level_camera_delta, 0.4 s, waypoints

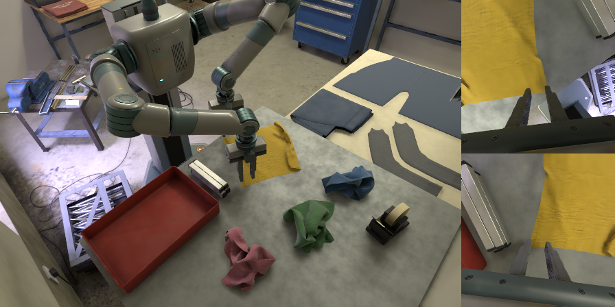R 15 846 670, 0 100 0, 96 0 29, 32. L -53 839 902, 0 100 0, -95 0 -30, 32. Base. Camera 887, -4 73 68, 100 5 0

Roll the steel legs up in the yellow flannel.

R499525504500500500500 L499531495500500501500 B500500500
